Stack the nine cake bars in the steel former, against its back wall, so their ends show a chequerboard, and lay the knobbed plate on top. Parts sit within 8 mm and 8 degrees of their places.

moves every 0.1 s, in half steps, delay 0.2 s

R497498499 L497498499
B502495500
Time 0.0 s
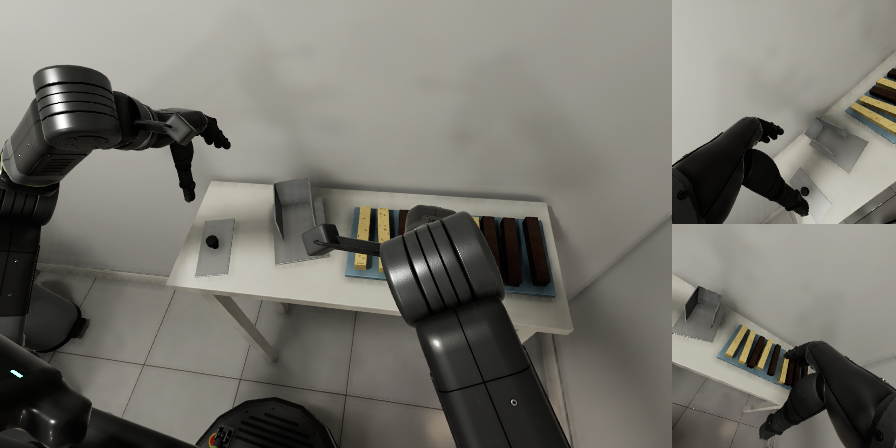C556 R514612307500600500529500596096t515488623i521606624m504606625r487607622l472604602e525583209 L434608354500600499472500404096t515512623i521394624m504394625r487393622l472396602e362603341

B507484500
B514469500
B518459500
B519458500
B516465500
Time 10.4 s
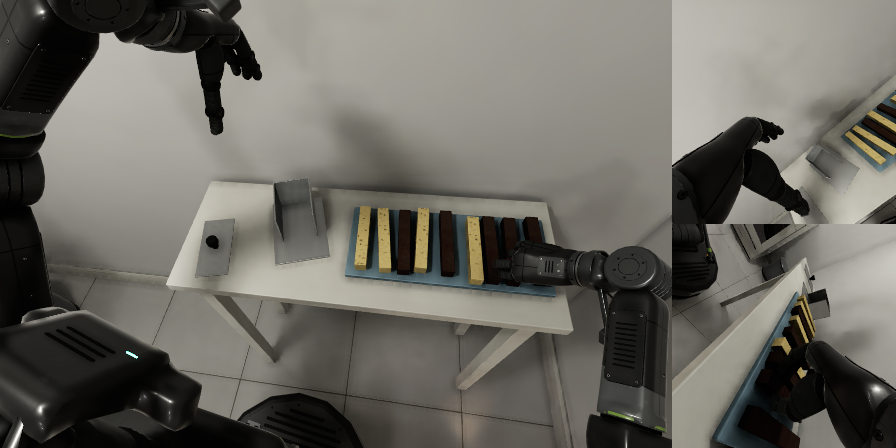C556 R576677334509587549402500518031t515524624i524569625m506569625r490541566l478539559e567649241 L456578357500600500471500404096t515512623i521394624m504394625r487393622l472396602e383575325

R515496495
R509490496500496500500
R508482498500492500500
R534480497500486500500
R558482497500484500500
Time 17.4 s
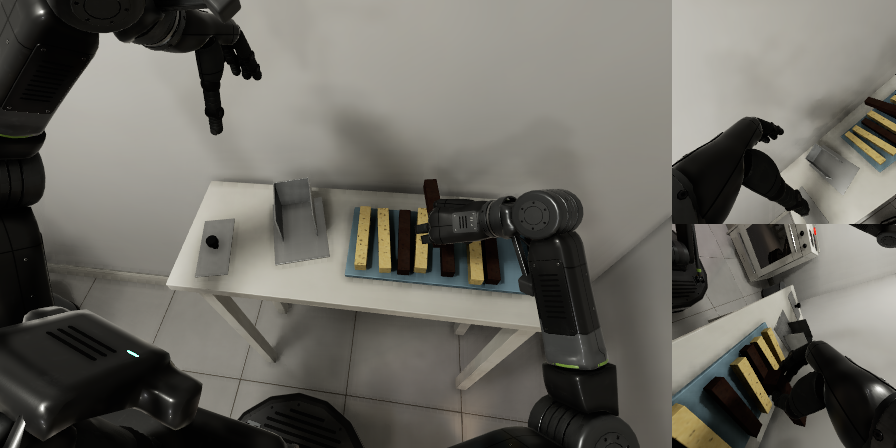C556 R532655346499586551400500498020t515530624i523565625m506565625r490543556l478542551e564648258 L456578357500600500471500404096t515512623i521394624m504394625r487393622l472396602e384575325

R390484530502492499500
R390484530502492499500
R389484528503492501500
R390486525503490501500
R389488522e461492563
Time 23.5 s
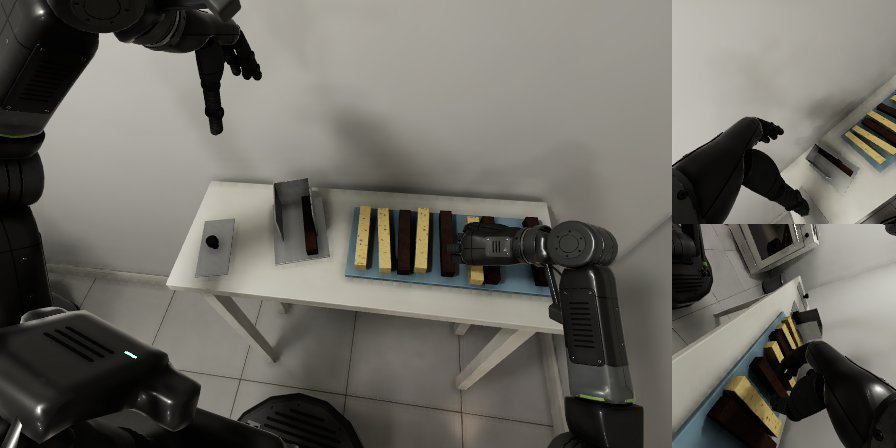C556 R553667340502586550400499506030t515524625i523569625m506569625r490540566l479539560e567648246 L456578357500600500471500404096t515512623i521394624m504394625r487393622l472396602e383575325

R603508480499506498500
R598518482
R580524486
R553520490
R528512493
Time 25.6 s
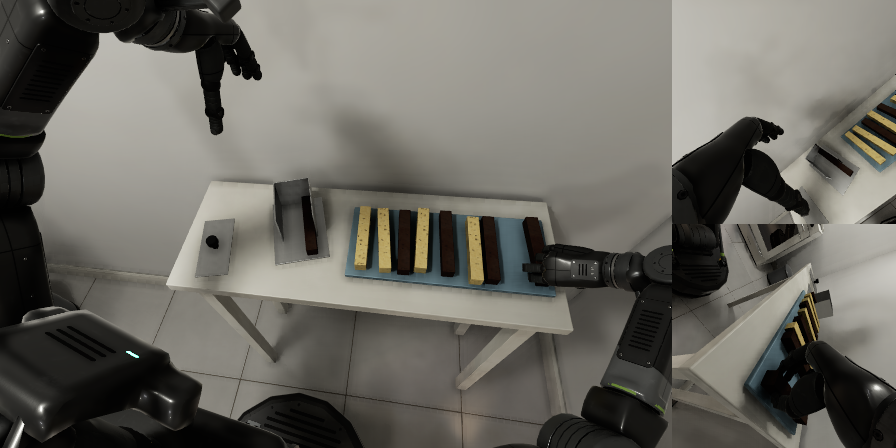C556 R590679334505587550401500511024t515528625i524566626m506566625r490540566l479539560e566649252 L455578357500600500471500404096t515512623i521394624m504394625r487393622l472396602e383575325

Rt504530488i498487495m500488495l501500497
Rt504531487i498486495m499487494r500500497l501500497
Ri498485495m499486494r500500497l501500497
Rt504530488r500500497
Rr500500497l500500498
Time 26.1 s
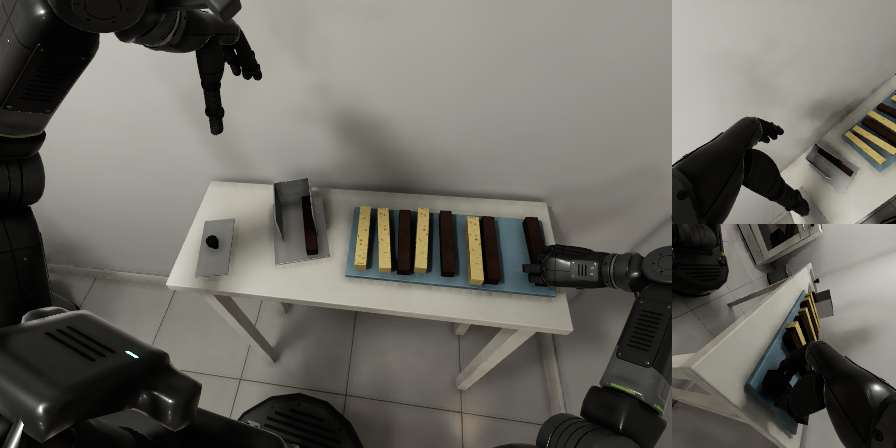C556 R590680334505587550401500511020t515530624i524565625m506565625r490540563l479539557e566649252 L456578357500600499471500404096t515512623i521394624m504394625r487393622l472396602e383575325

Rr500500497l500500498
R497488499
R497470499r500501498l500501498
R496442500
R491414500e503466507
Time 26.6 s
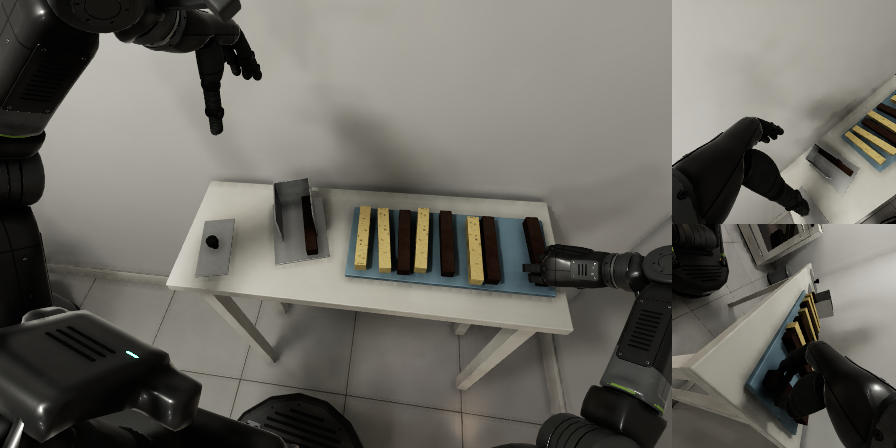C556 R590679334505587549401500511020t515530624i524565625m506565625r490540559l479539553e566649252 L456578357500600499471500404096t515512623i521394624m504394625r487393622l472396602e383575325

R471408505r499501499l500501499
R440422513502496499500
R412448520502494499500
R398468524500492500500r500501499l500501499
R392480525500492500500
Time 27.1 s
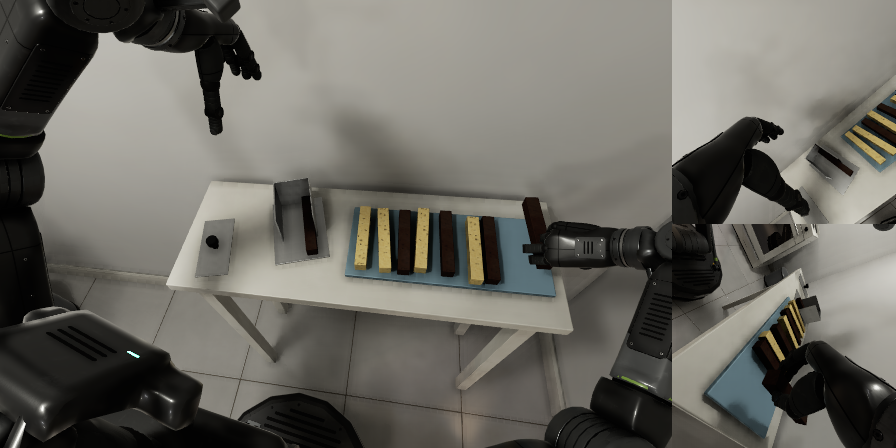C556 R582661336505586550400500510020t515530624i524565625m506565625r490541557l478541551e566643253 L455578357500600500471500404096t515512623i521394624m504394625r487393622l472396602e383575325

R390486525501492502500
R389486526503492501500e497506508
R391486527503492501500e496504515
R391484527503492501500e494504525
R390486525501492502500
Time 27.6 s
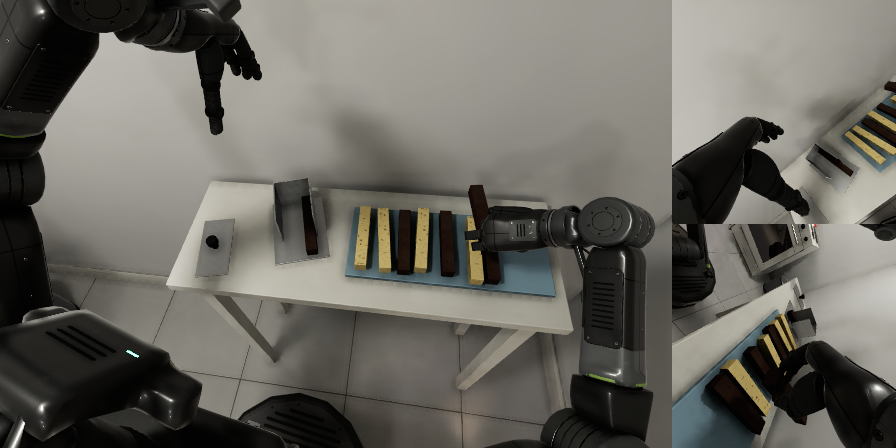C556 R555657342502586550400501503020t515530624i524565625m506565625r490542556l478542551e566645253 L456578357500600499471500404096t515512623i521394624m504394625r487393622l472396602e383575325

R390484525501492502500
R390486525503492501500
R390484525503492501500
R391486527502492499500
R391484527500494500500e476496558
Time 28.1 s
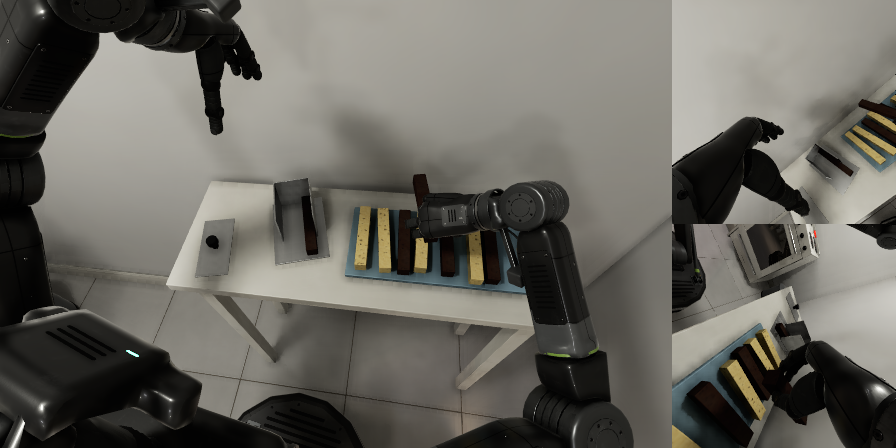C556 R528654349498586551400500497020t515530624i524565625m506565625r490542556l478542551e564647261 L456578357500600499471500404096t515512623i521394624m504394625r487393622l472396602e384575325

R390486525501494502500e474494557
R392484525503492501500
R391486523503492501500
R390488521502492499500
R390490515
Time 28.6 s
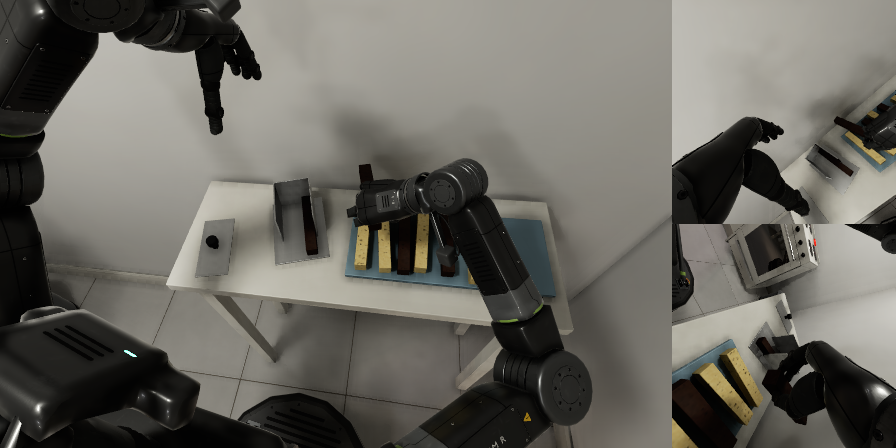C556 R501651356495586551400500490020t515530624i524565625m506565625r490542556l478542551e557646276 L455578357500600500471500404096t515512623i521394624m504394625r487393622l472396602e383574325

R388494507501496502500
R387496500e461494549
R389500495
R396500492502500499500
R414498492
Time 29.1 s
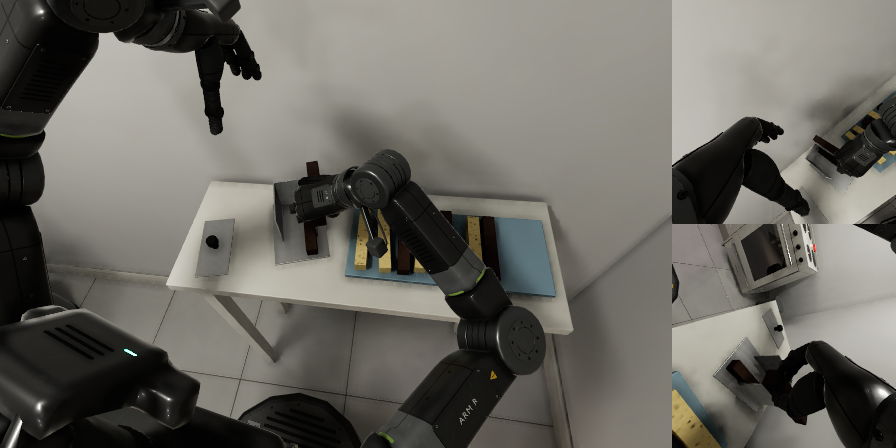C556 R470650358493586551401500487020t515530624i524565625m506565625r490542556l478542551e544645293 L455578357500600499471500404096t515512623i521394624m504394625r487393622l472396602e384575325

R442500494
R465498497
R483498497
hold
R498498496
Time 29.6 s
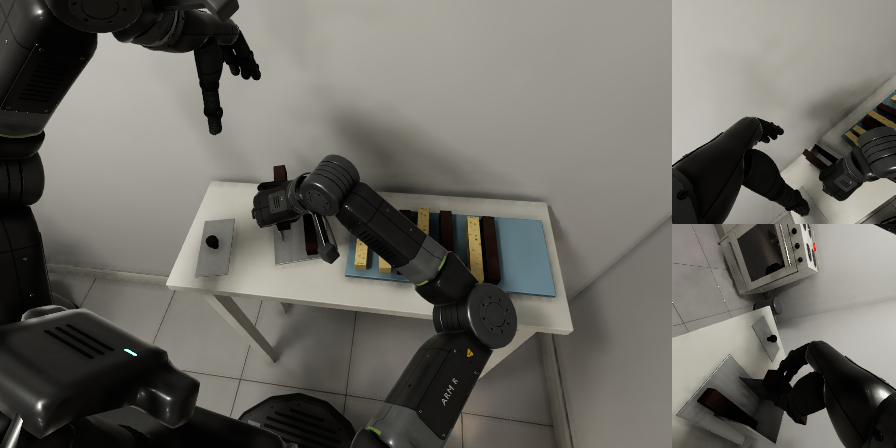C556 R456650357493585552401500487020t515530624i524565625m506565625r490542556l478542551e538644299 L455578357500600499471500404096t515512623i521394624m504394625r487393622l472396602e384575325

hold
hold
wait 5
R499514498
R499534498
R497560499
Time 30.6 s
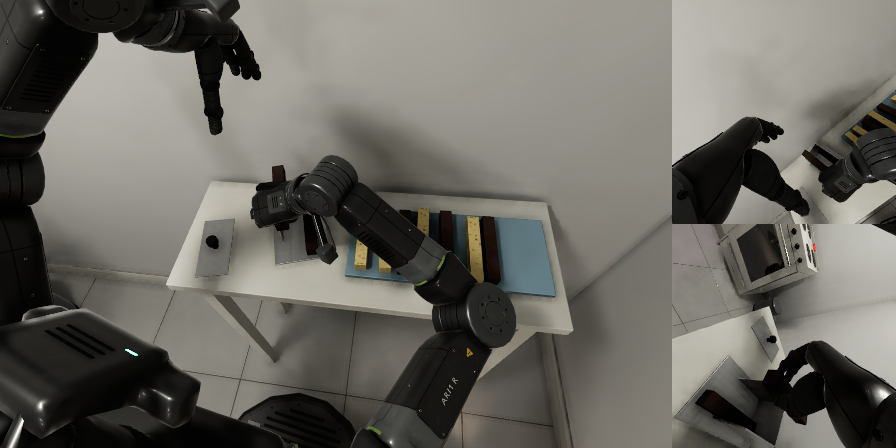C556 R456650357493585552401500487020t515530624i524565625m506565625r490542556l478542551e538644299 L455578357500600499471500404096t515512623i521394624m504394625r487393622l472396602e384575325

R496572500
R496578500
R496574500500500500500
R495564498500498500500
R495550498500494500500e500522491
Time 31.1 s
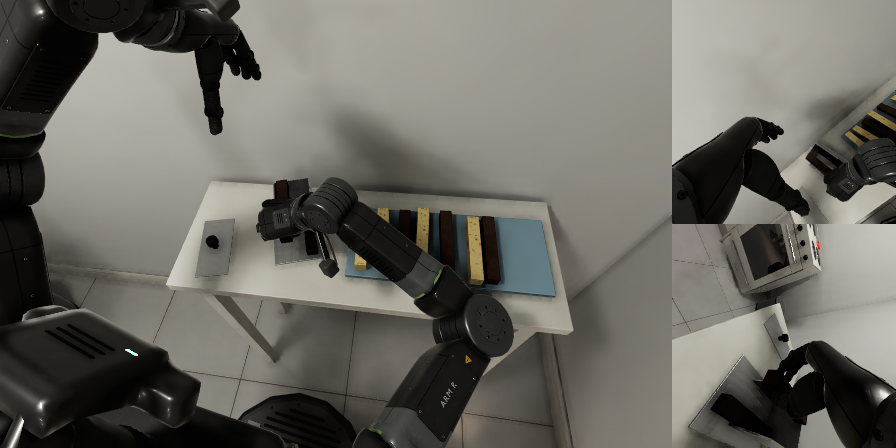C556 R456665357493585552401500487020t515530624i524565625m506565625r490542556l478542551e539653297 L455578357500600499471500404096t515512623i521394624m504394625r487393622l472396602e384575325

R495540498500494500500
R496534500
R496528500500498500500
R498522501t503523492i498488496m500490496r500501500
R498516501t501508498i499496499m500496499
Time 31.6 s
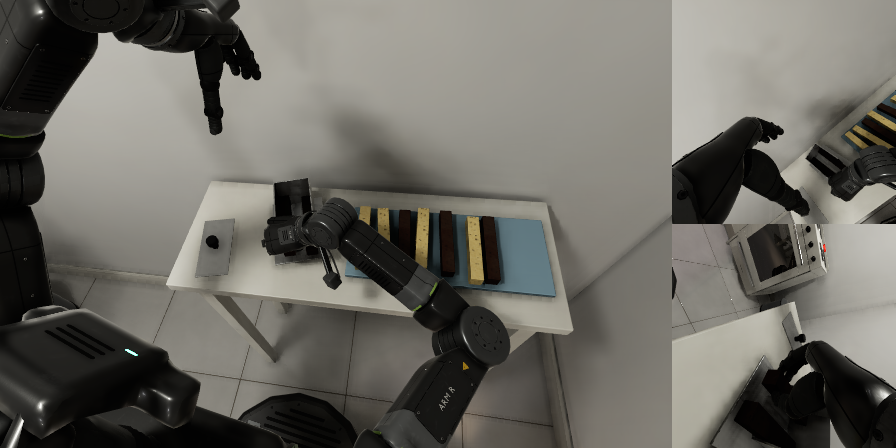C556 R455678358492586551401500484020t515530624i524565625m506565624r490542556l478542551e539659294 L455578357500600499471500404096t515512623i521394624m504394625r487393622l472396602e384575325

R499506503t500499500i500501500m500501500r500499500
Ri500501500m500501500r500499500
R497498499t500499500i500502500m500502500
R499496498t500498500i500502500m500502500
Rt500497500i500503500m500503500
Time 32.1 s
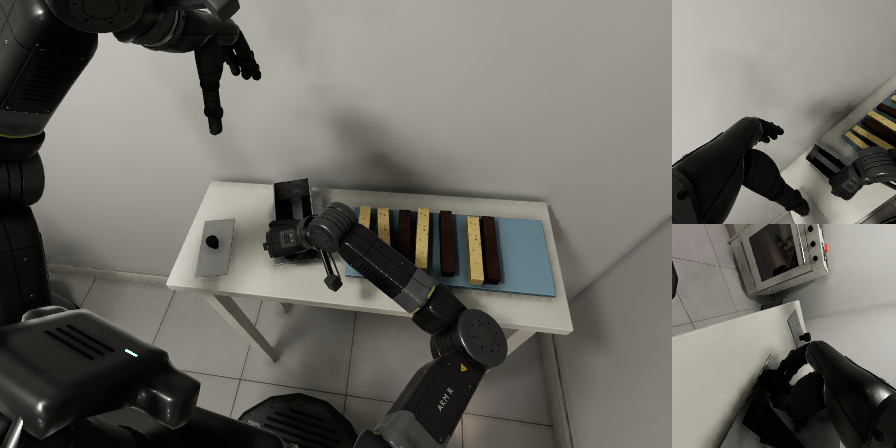C556 R455682358491586551401500483024t515528624i523567625m506567625r490542556l478542550e538661294 L455578357500600500471500404096t515512623i521394624m504394625r487393622l472396602e384575325

Ri500502500m500502500
R498496496t500497500r500500503l500498503
Rr500499503l500499503
Rt500499500r500499507l501498506
Rl501499503
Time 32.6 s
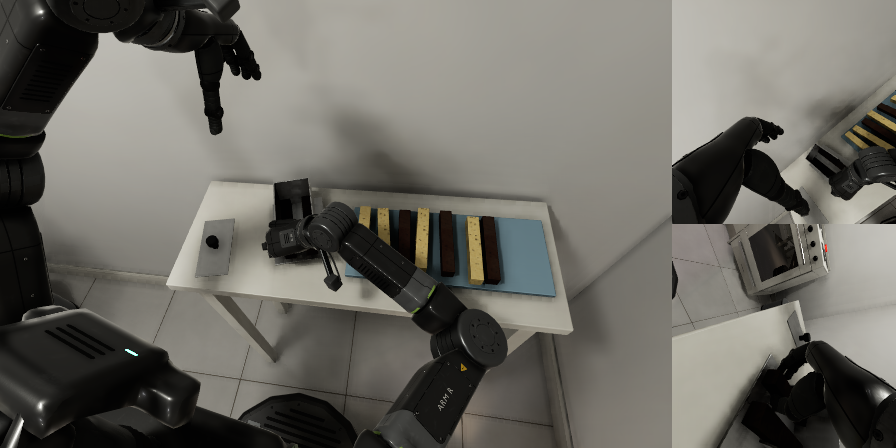C556 R454681358491586551401500483031t515524624i523570625m506570625r490542558l478541552e538661294 L455578357500600499471500404096t515512623i521394624m504394625r487393622l472396602e384575325

R499488494
R500472487r500500502l500500502
R511452477500502500500t500501500i500499500r500500502l500500504
R532440469500506500500r500500502l500499502
R561446469500510500500l500500501
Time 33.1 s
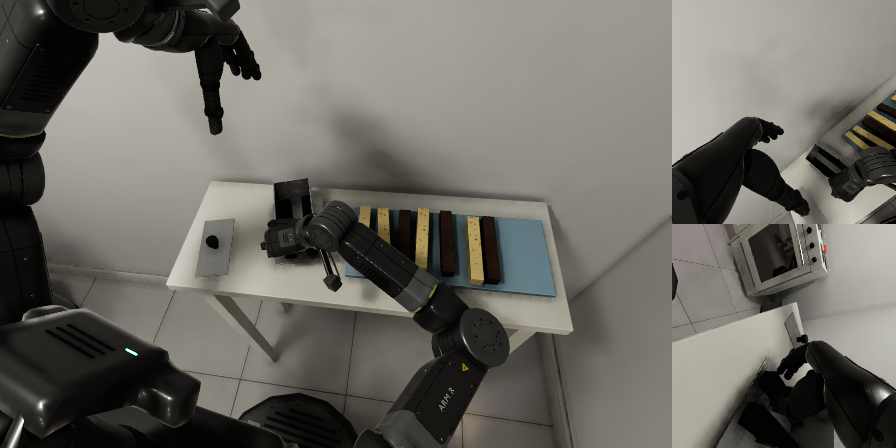C556 R455677356491586551401500484031t515524624i523570625m506570625r490541565l478539558e540659293 L455578357500600499471500404096t515512623i521394624m504394625r487393622l472396602e384575325

R587466474500514500500
R604484482497516499500
R609490483497518499500
R608490484497518499500e550484428
R606490485500518500500e546482425
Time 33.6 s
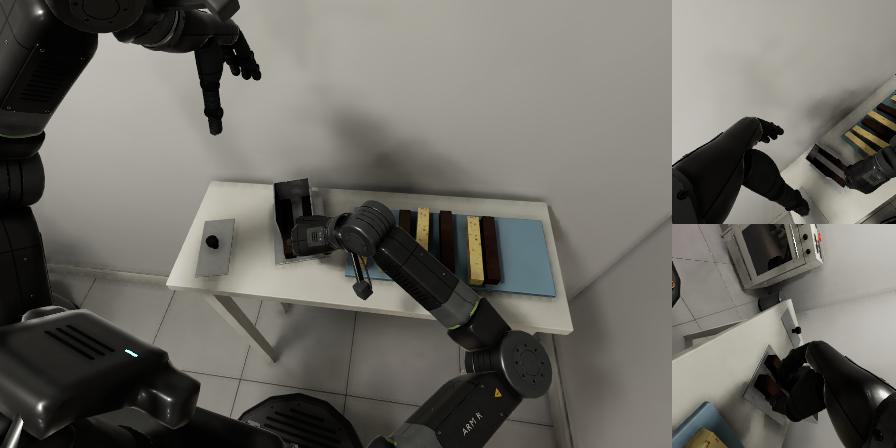C556 R474669351497586551400500494030t515524624i523569625m506570625r490541566l478539559e550655283 L455578357500600499471500404096t515512623i521394624m504394625r487393622l472396602e384575325

R606488485500518500500
R608490484497518499500
R609492486497518499500
R607500487499518498500
R601508485499514498500
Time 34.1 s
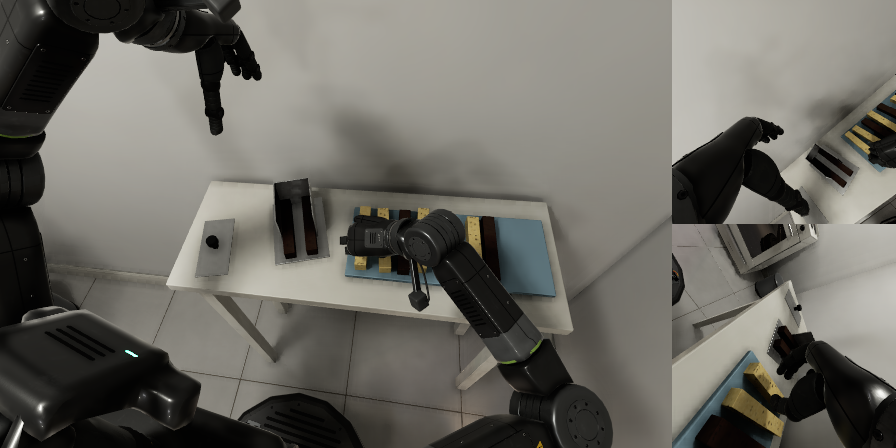C556 R502667347505586550400500510030t515524624i523569625m506570625r490541566l478539559e561652265 L456578357500600500471500404096t515512623i521394624m504394625r487393622l472396602e384575325

R595518486
R576520488500502500500
R552520493
R527510496
R513504498
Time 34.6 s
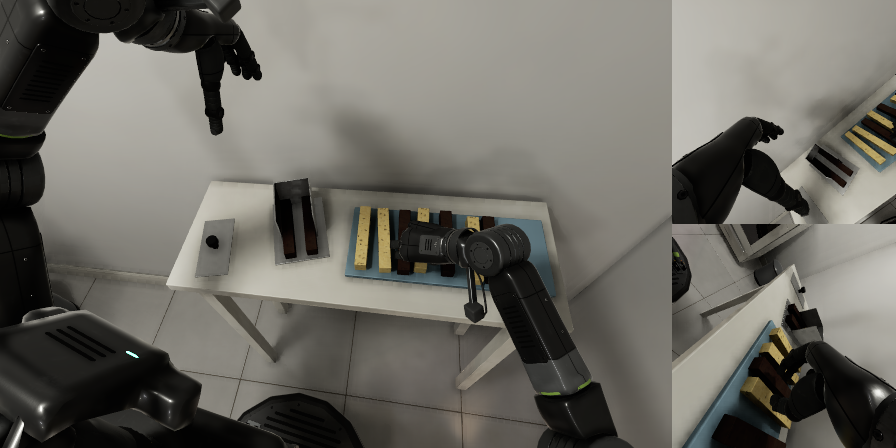C556 R526670344508587549402499518030t515524624i523569625m506570625r490541566l478539559e566650250 L456578357500600500471500404096t515512623i521394624m504394625r487393622l472396602e384575325

hold
R499500498
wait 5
R495496498
hold
hold
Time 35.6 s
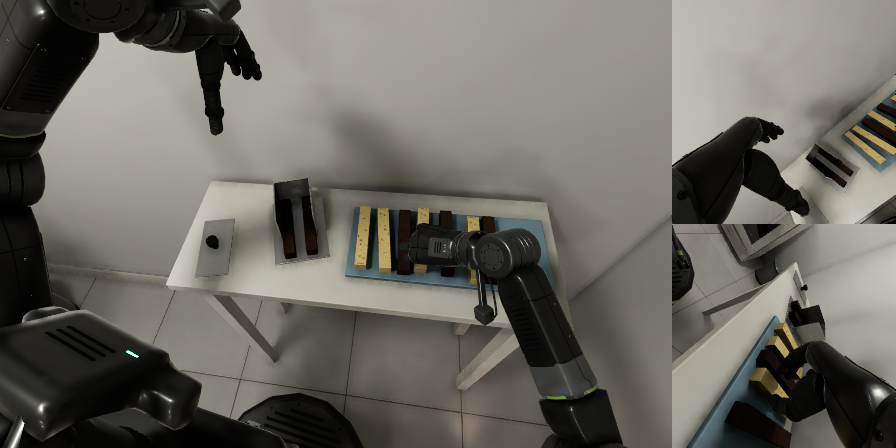C556 R529672344509587549402500518030t515524624i523569625m506570625r490541566l478539559e566650248 L456578357500600500471500404096t515512623i521394624m504394625r487393622l472396602e384575325

hold
R497508499
R497516499
R497520499
R500514500e500496496
R507508497
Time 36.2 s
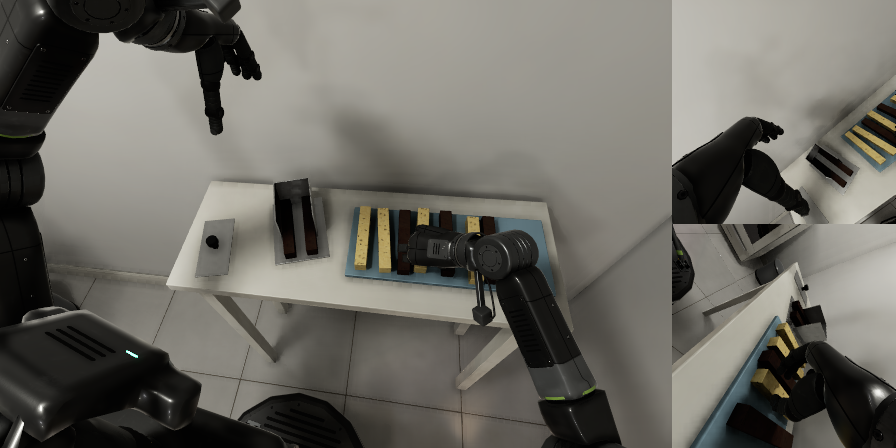C556 R529674344509587549402500518030t515524624i523569625m506570625r490541566l478539559e566651247 L455578357500600500471500404096t515512623i521394624m504394625r487393622l472396602e384575325

R517500494
R522500494
R520496495
R512490497500496500500
R508482498500490500500
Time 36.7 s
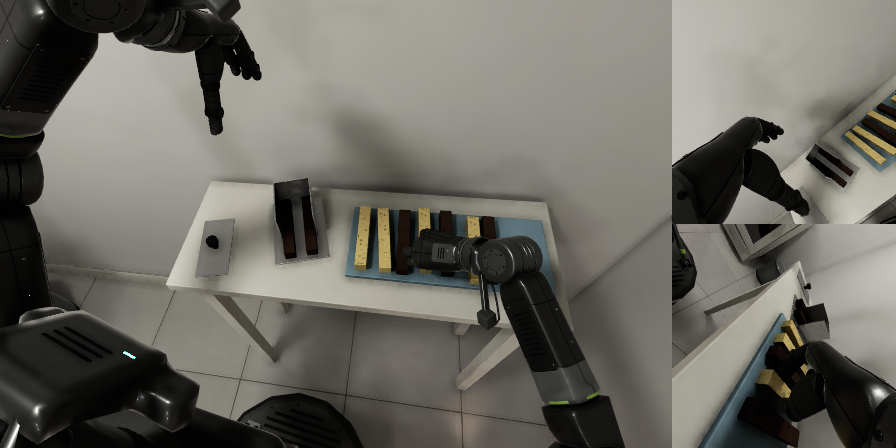C556 R532676343509587549402500518030t515524624i523569625m506570625r490541566l478539559e566650245 L455578357500600500471500404096t515512623i521394624m504394625r487393622l472396602e383574325

R530482499500484500500
R555486498500480500500
R552492497499484498500
R529494500499490498500
hold
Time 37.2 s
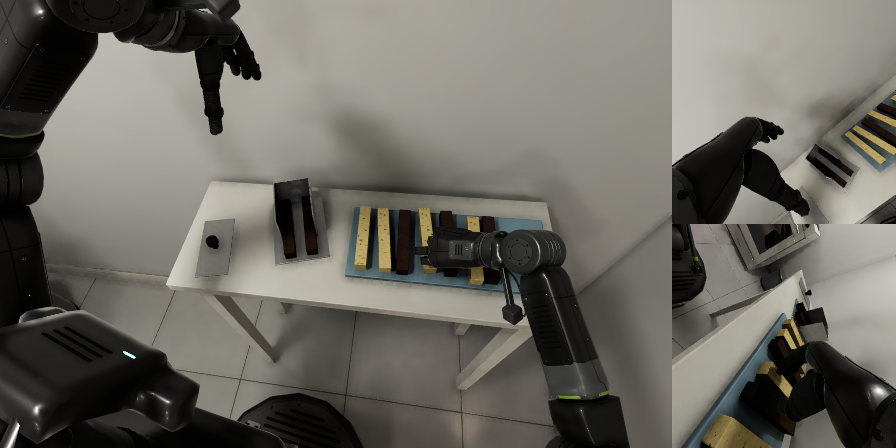C556 R541673343503587550400499506030t515524624i523569625m506570625r490541566l478539559e566650248 L455578357500600500471500404096t515512623i521394624m504394625r487393622l472396602e383574325

hold
hold
hold
hold
R486496498500502500500
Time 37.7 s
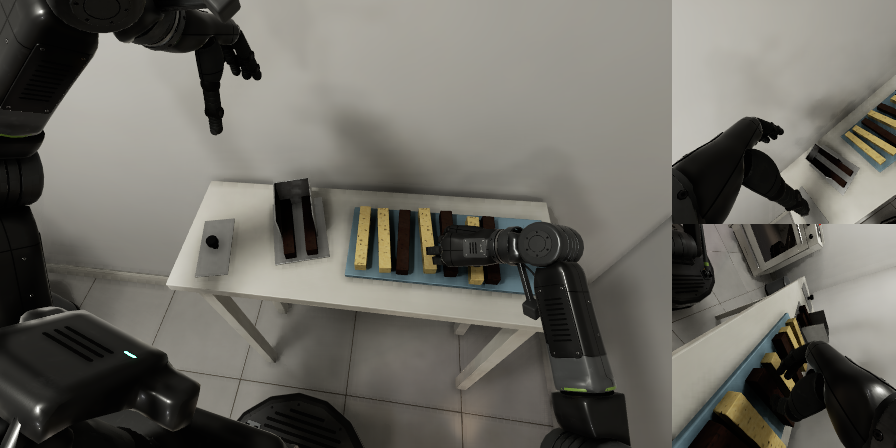C556 R543673343502587550400500503030t515524624i523569625m506570625r490541566l478539559e566650248 L455578357500600500471500404096t515512623i521394624m504394625r487393622l472396602e383574325

R473494499
R460492499500502500500
R455490499
R462492498500502500500
R475494499
R487496500
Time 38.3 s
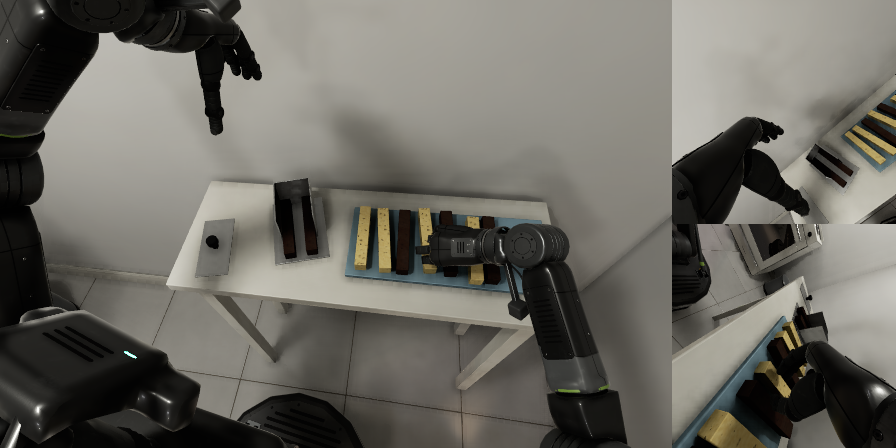C556 R537672343502587550400500505030t515524624i523569625m506570625r490541566l478539559e566650249 L455578357500600500471500404096t515512623i521394624m504394625r487393622l472396602e383574325

R491496500
hold
hold
hold
R496504497
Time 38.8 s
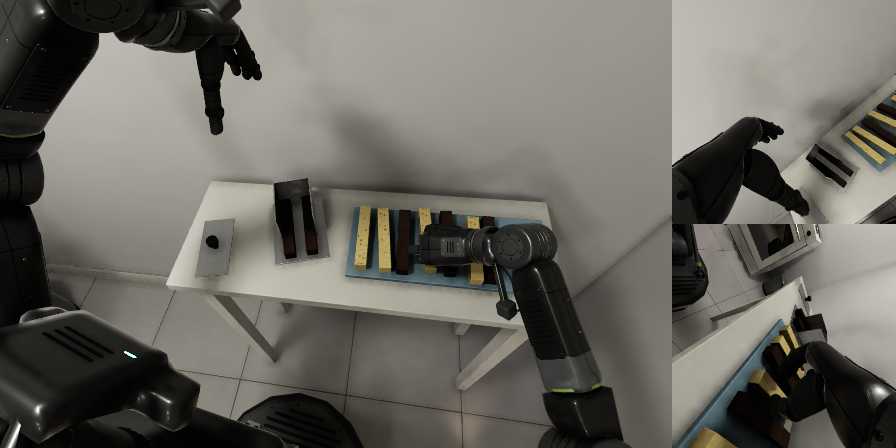C556 R533672343503587550400500506030t515524624i523569625m506570625r490541566l478539559e566650249 L456578357500600499471500404096t515512623i521394624m504394625r487393622l472396602e383574325

R495512498
R495520498
R497522499
R499522498502500499500
R499520498t500502500i500498500m500498500
R499516498t500505500i500496500m500496500
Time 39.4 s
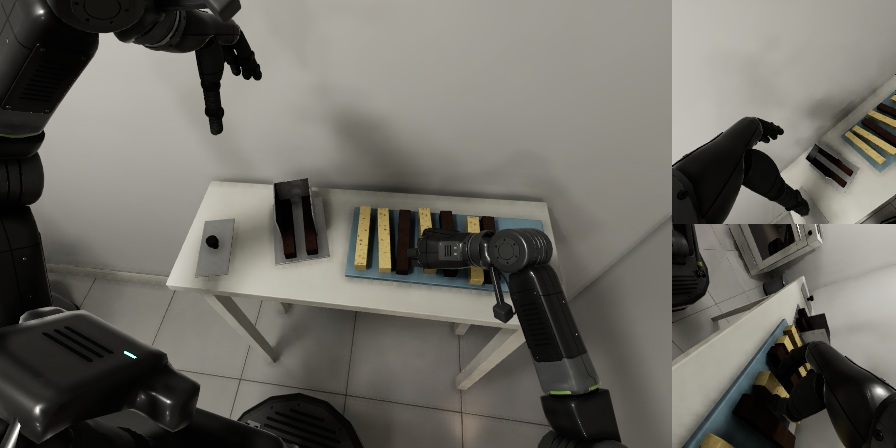C556 R533675343503587550400500505030t515524624i523569625m506570625r490541566l478539559e566651248 L456578357500600500471500404096t515512623i521394624m504394625r487393622l472396602e383574325

R497512499i500496500m500496500
R497506499t500504500i500495500m500496500
R497502499t500504499i500498500m500498500
Rt502517495i499493498m500494498r500500498l501500499
Rt503528490i498488496m499489495r500500497l501500497
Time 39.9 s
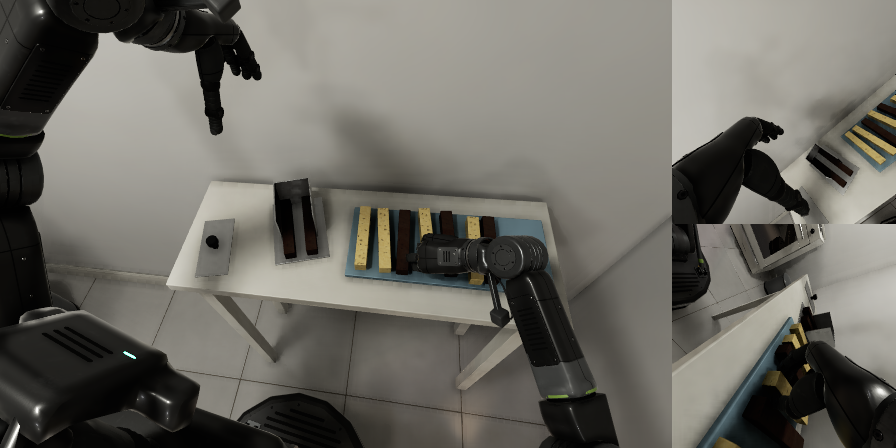C556 R533679343503586550400500506024t515527625i524566626m506566625r490541566l478539559e565653247 L455578357500600500471500404096t515512623i521394624m504394625r487393622l472396602e383574325

Rt504530488i498485495m499487494
Rt504530488i498484494m499486494r500500497l501500497
Rr500500497
Rr500500497l500501498
Ri498485495r500500497l500500498
R497488499
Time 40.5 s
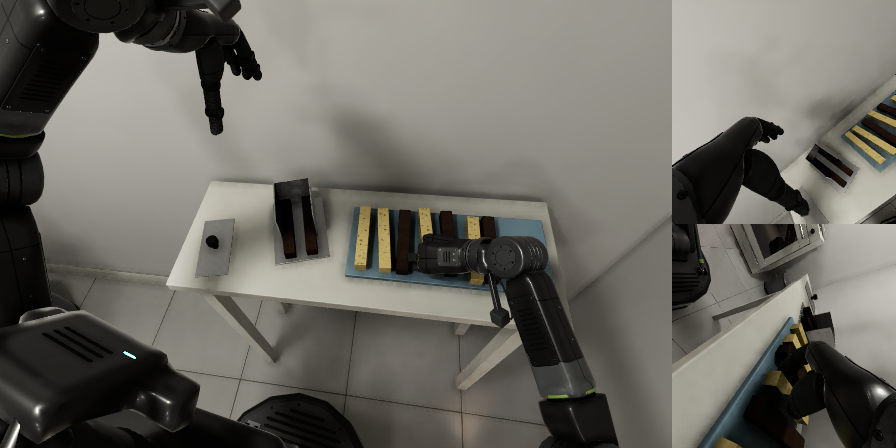C556 R533680343503586550400500505020t515530624i523565625m506565625r490540561l479539555e565653247 L456578357500600499471500404096t515512623i521394624m504394625r487393622l472396602e383574325

R497468499r500501497l500501498
R495440498e504478509
R489414496
R469408490498498496500r499501499l500501499
R436424482496492486500
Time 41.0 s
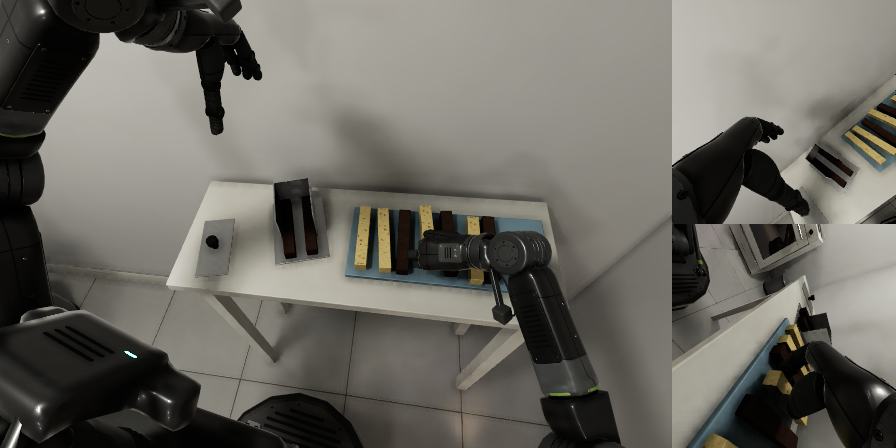C556 R533675343503587550400500505020t515530624i523565625m506565625r490541557l479541552e566651248 L456578357500600499471500404096t515512623i521394624m504394625r487393622l472396602e383574325

R408452473494490478500
R392472469495488476500
R388484469493488477500
R387488467493488477500e480480569
R384488466493488477500
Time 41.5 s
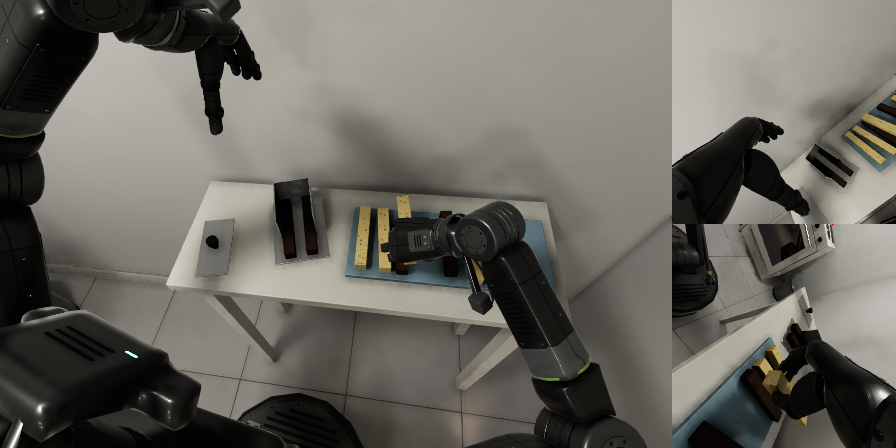C556 R517659338511587548401513499020t515530624i523565625m506565625r490542556l478542551e565646257 L455578357500600500471500404096t515512623i521394624m504394625r487393622l472396602e383575325

R384488466493488477500
R384494471495488480500
R386502474495492485500
R392510478496496491500
R396516481498498496500
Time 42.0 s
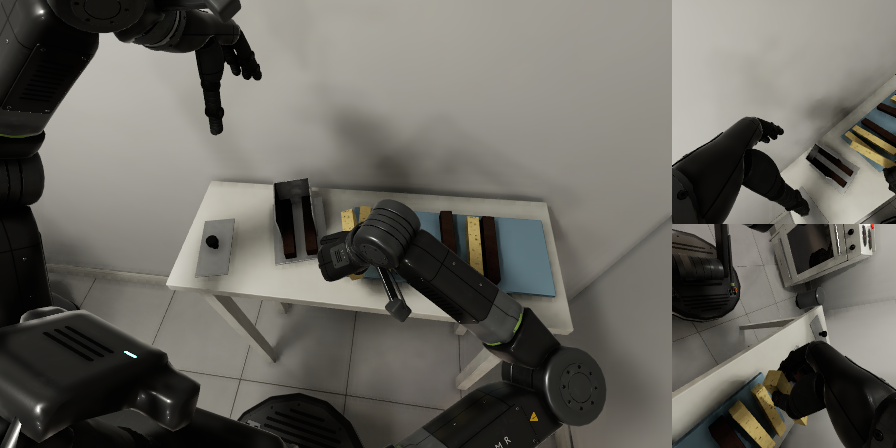C556 R489657330524586545406532488020t515530624i523565625m506565625r490542556l478542551e557640278 L455578357500600500471500404096t515512623i521394624m504394625r487393622l472396602e384574325

R414516486
R440512491
R466504494
R483502497
R492500497
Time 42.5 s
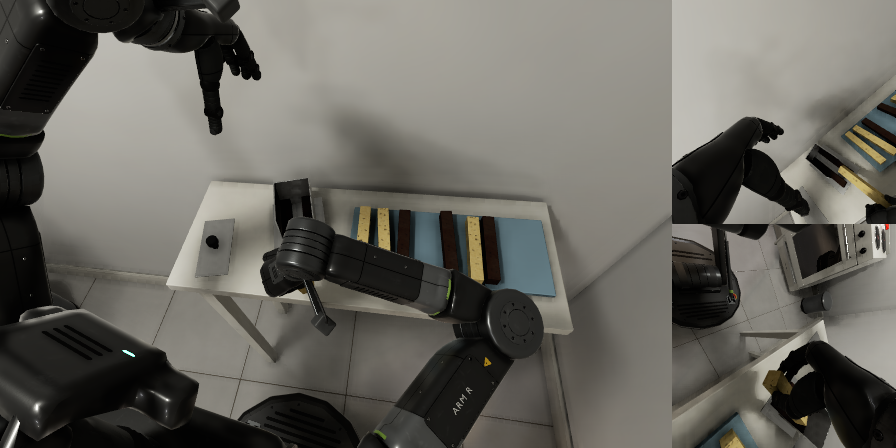C556 R466660326527586544408536486020t515530624i523565625m506565625r490542556l478542551e543639295 L455578357500600499471500404096t515512623i521394624m504394625r487393622l472396602e384574325

hold
hold
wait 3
R501498497
hold
hold
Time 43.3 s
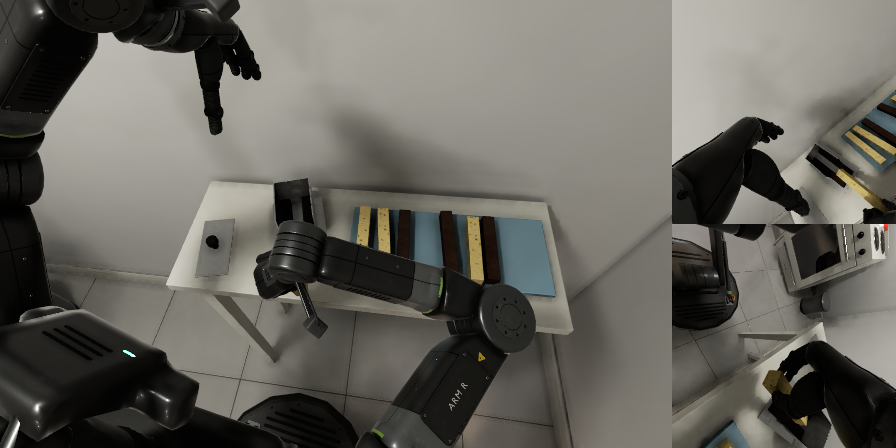C556 R464661326526586544408536486020t515530624i523565625m506565625r490542556l478542551e542639296 L455578357500600499471500404096t515512623i521394624m504394625r487393622l472396602e384574325

hold
R500508500500498500500
R500518500498496501500
R502528499
R501528497t503529488r500501499
R499526498
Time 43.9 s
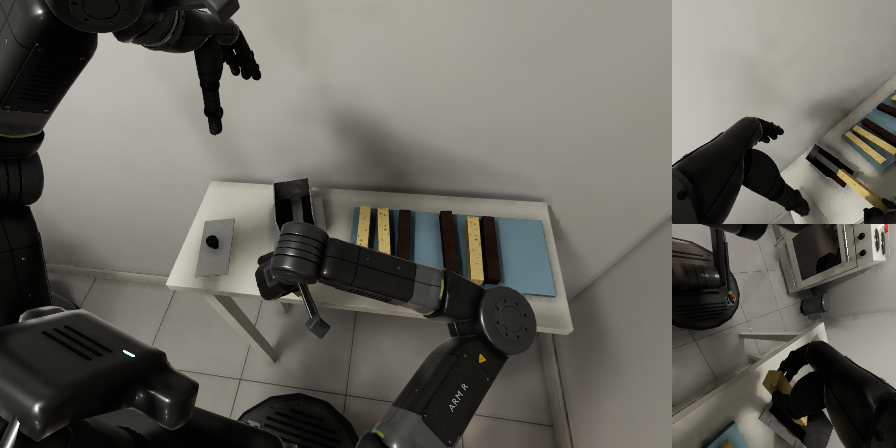C556 R464663326525586544408535484020t515530624i523565625m506565625r490542556l478542551e542640296 L455578357500600499471500404096t515512623i521394624m504394625r487393622l472396602e384574325

R497522499500498500500
R496518502500496500500
R497512504501494502500
R497506504500494504500
R497502504500494509500
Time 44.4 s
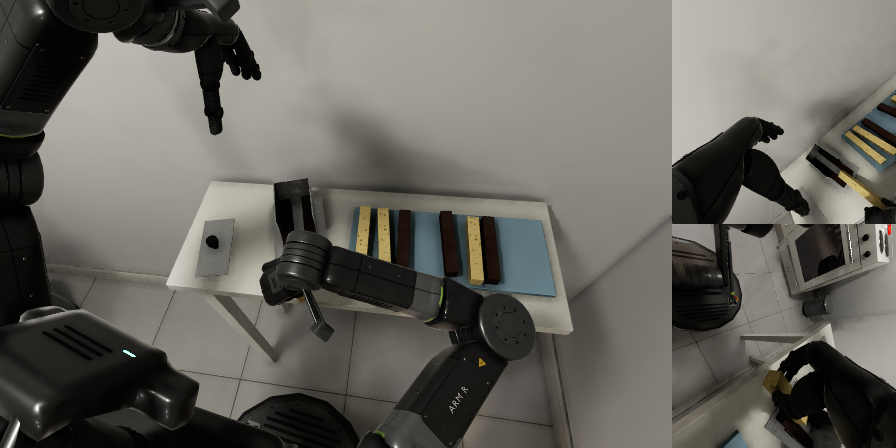C556 R464670326524587544408535482020t515530624i523565625m506565625r490543556l478542551e543645294 L455578357500600499471500404096t515512623i521394624m504394625r487393622l472396602e384574325

R500500504498498519500
R503502507496502529500e530528461
R507506510497506535500
R506510513498508534500
R504520514502506528500
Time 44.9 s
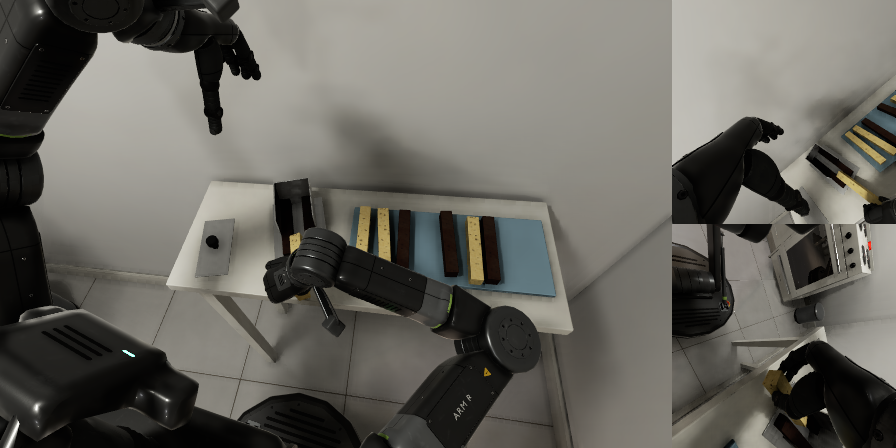C556 R464672328510590542404520480020t515530624i523565625m506565625r490543556l478542551e548651287 L455578357500600499471500404096t515512623i521394624m504394625r487393622l472396602e384575325

R501528515507506519500
R499534516511504515500
R497532517512504512500
R498524514511502508500
R498512510
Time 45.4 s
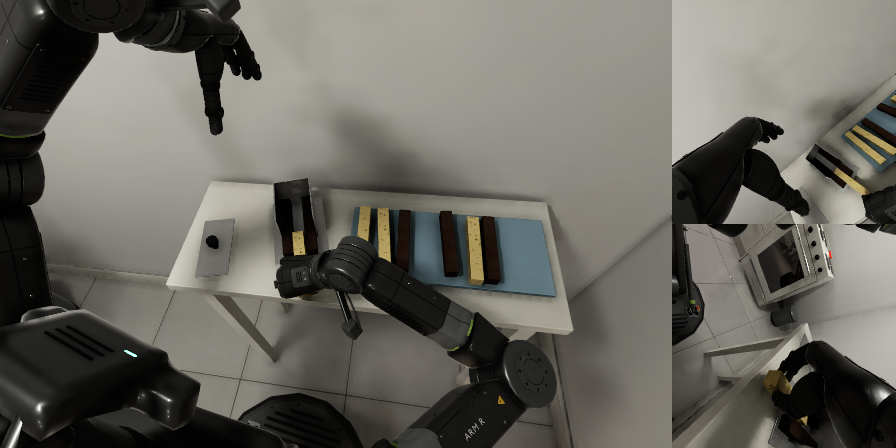C556 R464677332495589545401502485020t515530624i523565625m506565625r490543556l478542551e552659279 L455578357500600500471500404096t515512623i521394624m504394625r487393622l472396602e384575325

hold
R498498501502500499500
hold
hold
hold
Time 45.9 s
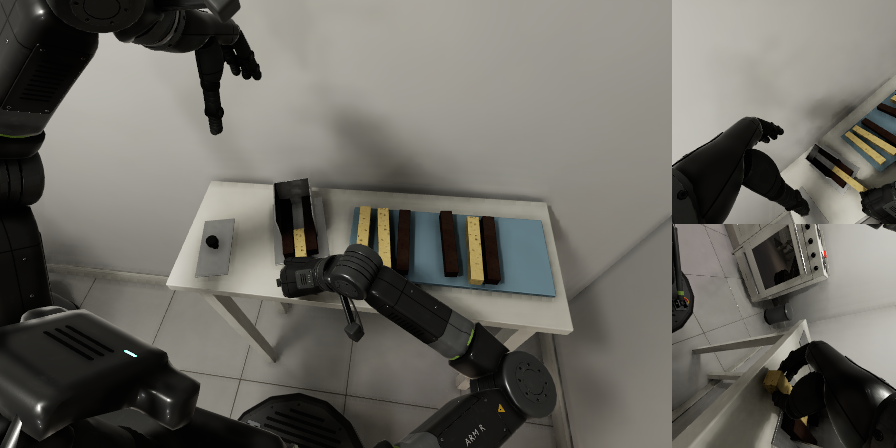C556 R464681335492587549401499486020t515530624i523565625m506565625r490543556l478542551e552662277 L455578357500600499471500404096t515512623i521394624m504394625r487393622l472396602e384575325

R494500520
R492500544
R491502555503500501500
R492502553504500500500
R493502541t502529489i499483495
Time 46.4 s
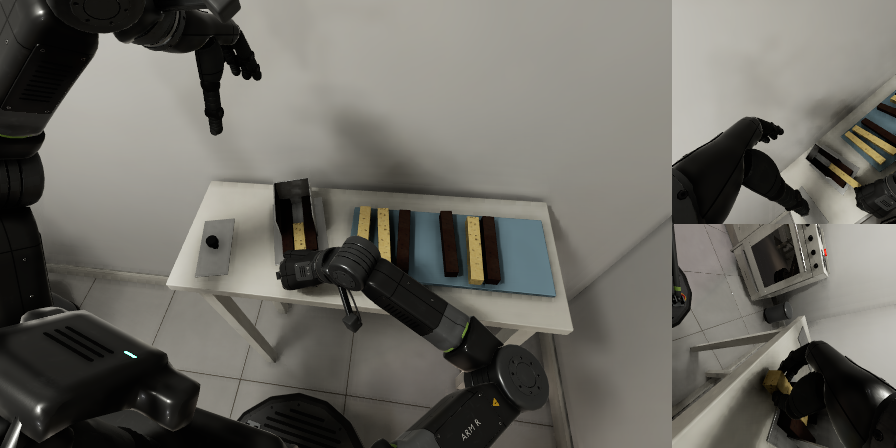C556 R463681340492587549401499486020t515530624i523565625m506565625r490543556l478542551e550662279 L455578357500600500471500404096t515512623i521394624m504394625r487393622l472396602e384575325

R495498527t501522492i499487496m500489496
R497498512t500508498i499496499m500496499
R498498505t500499500i499501500m500501500
Ri499502500
R500498496t500499500i500502500m500502500
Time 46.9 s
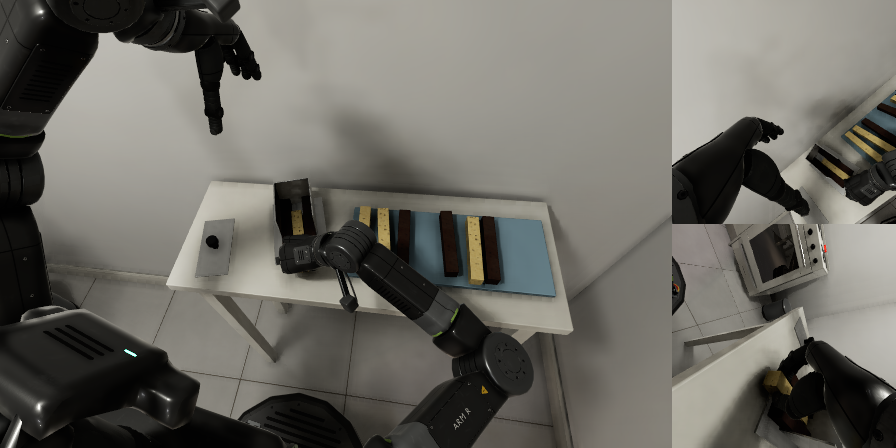C556 R462682348492586551401499486022t514529624i523565626m506566625r490543556l478542551e546663284 L455578357500600499471500404096t515512623i521394624m504394625r487393622l472396602e384575325

R500498491t500499500i500502500m500502500
R501498484t500497500i500503500m500503500
R501498471499502498500i500502500m500502500
R504498456496502497500t501497500m500500499r500499502l500499501
R504500452i501500500m500499500r500497503l500499503
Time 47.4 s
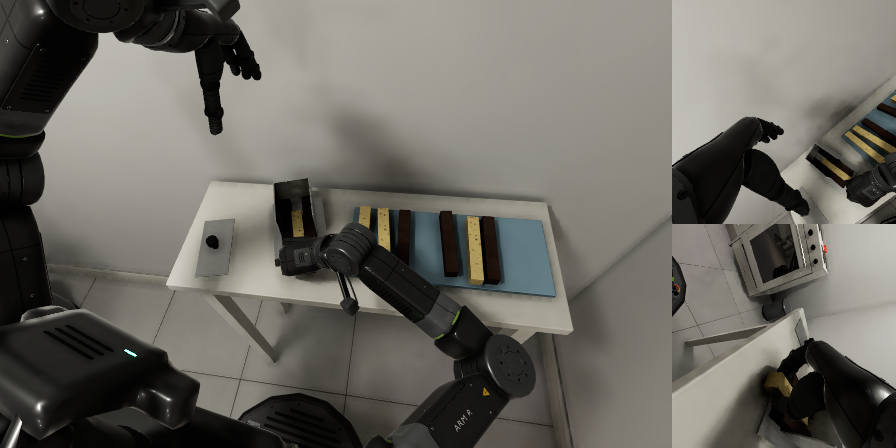C556 R463682347492586551401499486029t514526624i523570626m506570625r490543556l478542551e547663283 L455578357500600499471500404096t515512623i521394624m504394625r487393622l472396602e384575325

R504500458m500500501r500498506l500499503
R509498472m500501501r500499504l501499506
R516498488
R521498501r500500502l501499504
R521498512500502500500r500500502
